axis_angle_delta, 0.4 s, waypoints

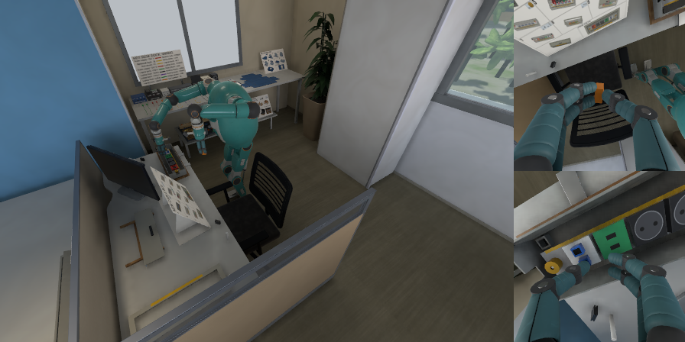R 549 -82 823, 1 0 -100, 34 94 0, 26, tips 0 -22 145, 12 21 146, -12 20 146. L 369 484 1115, 1 0 -100, -37 -93 -1, 7, tips 0 11 145, 12 -12 146, -12 -13 146. Base. Camera 599 1490 1815, -37 -65 -66, -86 51 -3

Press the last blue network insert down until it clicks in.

right position: -1.8 -1.4 2.4; rotation: 0.06 -0.02 1.00 7.7; gripper: 2.4; thumb: 0.0 0.2 0.2; index: 0.0 0.1 0.0; middle: 0.0 0.1 0.0
left position: 1.7 -3.6 -2.3; rotation: -0.03 -0.02 1.00 18.9; gripper: 0.0; thumb: 0.0 -1.4 -0.6; index: 0.0 1.2 -0.5; middle: 0.0 1.2 -0.5
base: 0.0 0.0 0.0
